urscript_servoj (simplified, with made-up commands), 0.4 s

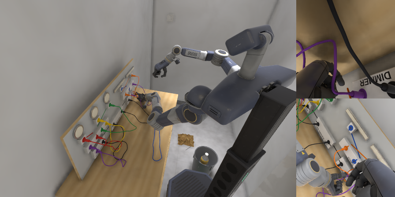R joints 15 98 -87 60 109 -62 -28, 598 28 286, 6 -2 -100, 34 94 0, 11, tips 18 29 107, 17 65 108, 7 43 74, -10 40 66, -21 40 59. L joints 11 48 -62 48 -18 -39 -81, 751 154 75, 92 38 10, -24 33 91, 18, tips 16 -24 107, 17 -71 108, 7 -44 69, -10 -41 61, -22 -39 56. Torso joints 638. Base. Camera -244 698 878, 67 -45 -59, -55 -84 2
right: servoj([0.2609, 1.7173, -1.5131, 1.0413, 1.9058, -1.0840, -0.4964])
right: rq_move(227)
right: set_thumb([0.018, 0.029, 0.107])
right: set_index([0.017, 0.065, 0.108])
right: set_middle([0.007, 0.043, 0.074])
right: set_ring([-0.010, 0.040, 0.066])
right: set_little([-0.021, 0.040, 0.059])
left: servoj([0.1851, 0.8300, -1.0795, 0.8419, -0.3106, -0.6886, -1.4126])
left: rq_move(207)
left: set_thumb([0.016, -0.024, 0.107])
left: set_index([0.017, -0.071, 0.108])
left: set_middle([0.007, -0.044, 0.069])
left: set_ring([-0.010, -0.041, 0.061])
left: set_little([-0.022, -0.039, 0.056])
set_torso([0.638])
set_base([0.000, 0.000, 0.0000])

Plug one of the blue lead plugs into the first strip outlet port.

right: rq_move(226)
right: set_thumb([0.018, 0.028, 0.107])
right: set_index([0.018, 0.065, 0.108])
right: set_middle([0.007, 0.044, 0.074])
right: set_ring([-0.010, 0.041, 0.065])
right: set_little([-0.021, 0.040, 0.060])
left: servoj([0.1635, 0.7740, -1.0899, 0.9563, -0.3597, -0.8037, -1.3849])
left: rq_move(178)
left: set_thumb([0.015, -0.016, 0.107])
left: set_index([0.016, -0.078, 0.108])
left: set_middle([0.007, -0.044, 0.074])
left: set_ring([-0.010, -0.041, 0.064])
left: set_little([-0.021, -0.039, 0.058])
set_base([0.000, 0.000, 0.0001])
